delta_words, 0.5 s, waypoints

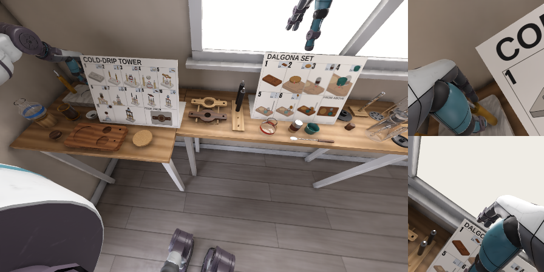R 294 172 489, -1 100 0, 1 0 100, 119, tips 21 -14 152, 30 130 154, 6 130 155. L -594 422 635, 1 100 0, -5 0 -100, 18, tips 23 -31 153, 23 -85 155, 9 -55 90. Base. Camera 555, 0 83 55, 100 0 0

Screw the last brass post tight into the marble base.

R right 0t500500500m500500500 L down 1 ccw 45 tipleft 1 close 1t499499500i500500500m500500502 B500500500
